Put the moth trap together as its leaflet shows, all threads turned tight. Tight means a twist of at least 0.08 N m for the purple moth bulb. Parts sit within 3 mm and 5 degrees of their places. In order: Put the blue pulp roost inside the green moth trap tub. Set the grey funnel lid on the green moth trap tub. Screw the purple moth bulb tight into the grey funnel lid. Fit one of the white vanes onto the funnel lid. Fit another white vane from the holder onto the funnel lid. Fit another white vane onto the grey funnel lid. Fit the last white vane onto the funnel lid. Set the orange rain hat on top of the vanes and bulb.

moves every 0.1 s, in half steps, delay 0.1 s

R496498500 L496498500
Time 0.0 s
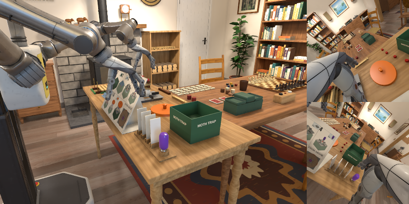C520 R473555425499600500590500543104t509490633i525612635m507613635r489613631e378472378 L486554552500600500410500456104t509510633i525388635m506387635r489387631e400499602

R496494500 L496496500
R498486502e506490499 L498488500e502492498
R498476502e508478499 L498476502e502482498
R496466500e508468499 L496466502e504470498
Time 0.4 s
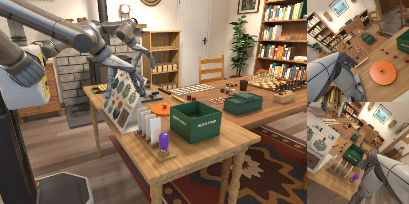C520 R473553425499600500590500543104t509490633i525612635m507613635r489613631e378470378 L486552552500600500410500456104t509510633i525388635m506387635r489387631e400497602

R496458500e506462499 L496458500e502462498
R496448500e504458500 L496448500e502456496
R496444500e502456502 L496444500e502454496
R496448502e504456500 L496448502e502458498
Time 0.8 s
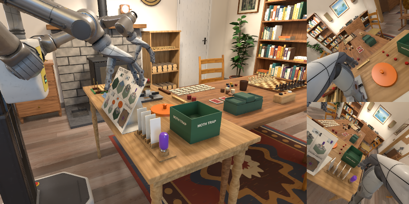C520 R473543425499600500590501544104t509490633i525612635m507613635r489613631e378462378 L486542552500600500410500456104t509510633i525388635m506387635r489387631e400488602

R498454502e508458499 L498454502e504460498
R498456500e508458499 L498458502e504460498
R498456500e506458499 L498456500e504460498
R496456500e506458499 L496456500e502460498
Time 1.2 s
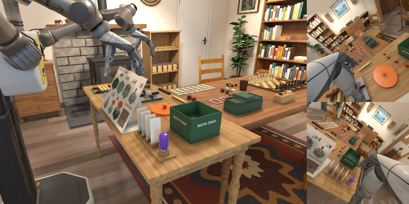C520 R473534425499600500590501544104t509490633i525612635m507613635r489613631e378452378 L486533552500600500410500456104t509510633i525388635m506387635r489387631e400479602

R496454500e506458499 L496454500e502460498
R496452500e506458499 L496454500e502458498
R496456502e508458499 L496456500e504460498
R496456502e508458499 L496456500e504460498
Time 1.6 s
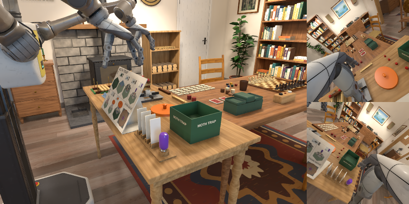C520 R473525425499600500590501544104t509490633i525612635m507613635r489613631e378446378 L486525552500600500410500456104t509510633i525388635m506387635r489387631e400472602

R498454500e508458499 L498454502e502460498
R498454500e506458499 L498454502e502458498
R496456500e506458499 L496456500e502460498
R496456500e506458499 L496456500e504460498
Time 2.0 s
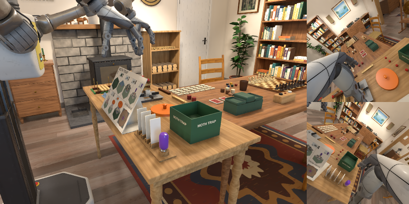C520 R473516425499600500590501544104t509490633i525612635m507613635r489613631e378434378 L486515552500600500410500456104t509510633i525388635m506387635r489387631e400461602

R496456500e506458499 L496456502e504460498
R496456502e508460499 L496458502e502460498
R496456502e508460499 L496458500e502462498
R496456502e506460499 L496456500e504462498
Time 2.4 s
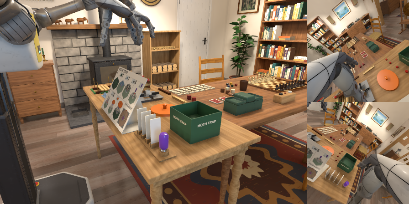C520 R473507425499600500590501544104t509490633i525612635m507613635r489613631e378426378 L486506552500600500410500456104t509510633i525388635m506387635r489387631e400452602

R496458500e508460499 L496458500e504462498
R496466500e512460497 L496466502e504466498
R496478500e512472497 L496478502e504476500
hold
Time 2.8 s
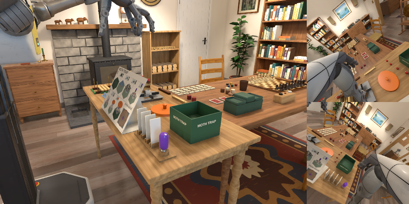C520 R473500425499600500590500543104t509490633i525612635m507613635r489613631e378418378 L486499552500600500410500456104t509510633i525388635m506387635r489387631e400444602

hold
hold
hold
R496494500
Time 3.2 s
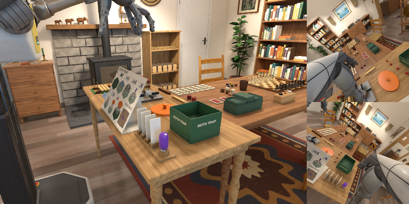C520 R473500425499600500590501544104t509490633i525612635m507613635r489613631e378418378 L486499552500600500410500456104t509510633i525388635m506387635r489387631e400444602

L496496500
B502496500
B506488500
B510479500
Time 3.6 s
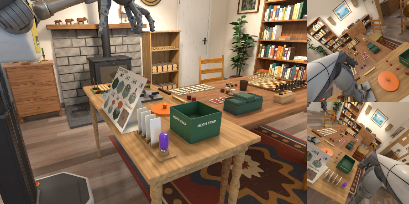C520 R474499424500600500590500544104t509490633i525612635m507613635r489613631e380418376 L487499551500600499410500456104t509510633i525388635m506387635r489387631e402444601

B514470500
B518461500
B522454500
B525448500
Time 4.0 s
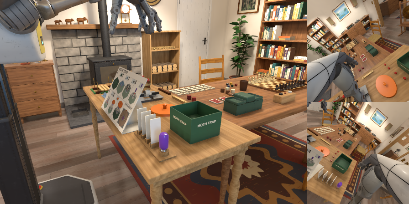C520 R487500413499600500590501544104t509490633i525612635m507613635r489613631e393418366 L501499540500600500410500456104t509510633i525388635m506387635r489387631e415445590

B527444500
B528440500
B528439500
B529439501
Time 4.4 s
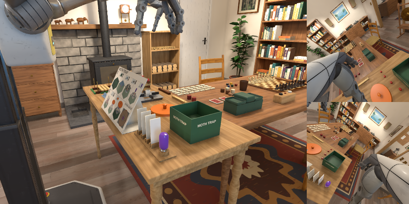C520 R509500396499600500590501544104t509490633i525612635m507613635r489613631e414418349 L522499523500600500410500456104t509510633i525388635m506387635r489387631e436444573

B528441501
R494496504 B527443500
B524448500
B522454500
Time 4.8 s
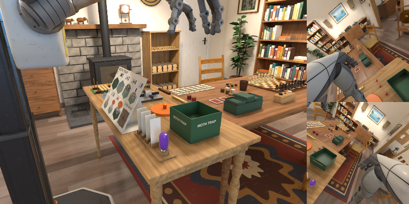C520 R527500381499600500590501544104t509490633i525612635m507613635r489613631e430417336 L540499508500600500410500456104t509510633i525388635m506387635r489387631e451444561

B519461500
B515468500
B511477500
B506487500
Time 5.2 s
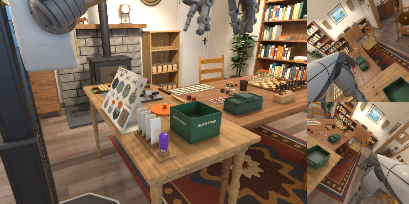C520 R541500370499600500590501544104t509490633i525612635m507613635r489613631e446417323 L554499497499600500410500456104t509510633i525388635m506387635r489387631e467444548

hold
hold
hold
hold
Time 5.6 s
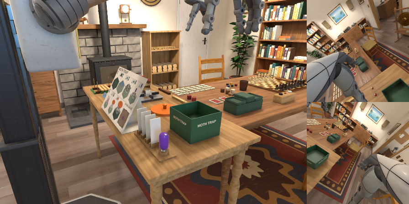C520 R541499370500600500590500544104t509490633i525612635m507613635r489613631e447417323 L554499497500600500410500456104t509510633i525388635m506387635r489387631e468444547

hold
L502500496
L498498500
Lr499517501
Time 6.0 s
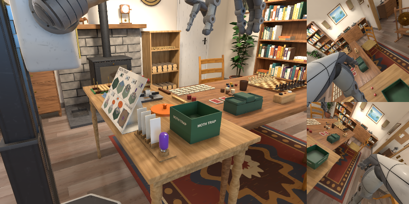C520 R542500369499600500590501544104t509490633i525612635m507613635r489613631e447418322 L555499496500600500410500456104t509510633i525388635m506387635r489387631e469444547

Lr499546491
Li501500500r500566460
Lr501550443
Lr502522452
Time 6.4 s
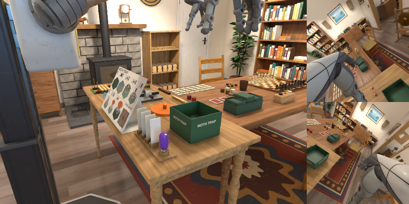C520 R542500370499600500590500544104t509490633i525612635m507613635r489613631e447417322 L554499497500600500410500456104t509510633i526388635m506387635r488454595e469444547

hold
Lr501500493
R494496502 L494498502t500497501i500502501m500501500r500500498
L477506518500494500500t501494501i500505501m500505500
